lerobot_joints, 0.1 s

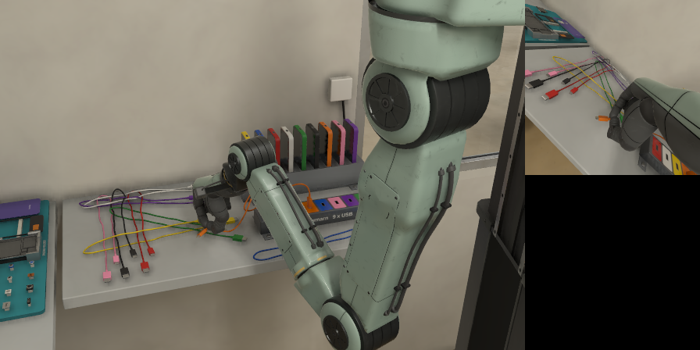R joints 57 5 121 -1 -84 6, 377 -417 903, 8 -3 -100, 47 -88 7, 0, tips 19 51 129, 25 62 132, 8 54 76, -14 52 67. Torso joints 645. Camera 285 672 1612, -2 -88 -47, -100 2 -1
{"j1.pos": 56.8, "j2.pos": 4.7, "j3.pos": 120.5, "j4.pos": -0.7, "j5.pos": -84.3, "j6.pos": 5.8, "grip.pos": 0, "thumb_x.pos": 19.2, "thumb_y.pos": 50.8, "thumb_z.pos": 129.1, "index_x.pos": 25.4, "index_y.pos": 62.3, "index_z.pos": 131.6, "middle_x.pos": 8.2, "middle_y.pos": 53.7, "middle_z.pos": 75.9, "ring_x.pos": -13.6, "ring_y.pos": 51.9, "ring_z.pos": 67.5, "t1.pos": 645.1}

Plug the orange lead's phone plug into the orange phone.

{"j1.pos": 55.5, "j2.pos": 2.1, "j3.pos": 118.6, "j4.pos": -0.7, "j5.pos": -82.2, "j6.pos": 10.6, "grip.pos": 0, "thumb_x.pos": 28.1, "thumb_y.pos": 80.5, "thumb_z.pos": 106.1, "index_x.pos": 32.0, "index_y.pos": 33.3, "index_z.pos": 105.8, "middle_x.pos": 8.1, "middle_y.pos": 54.2, "middle_z.pos": 75.6, "ring_x.pos": -13.6, "ring_y.pos": 51.9, "ring_z.pos": 67.6, "t1.pos": 645.1}
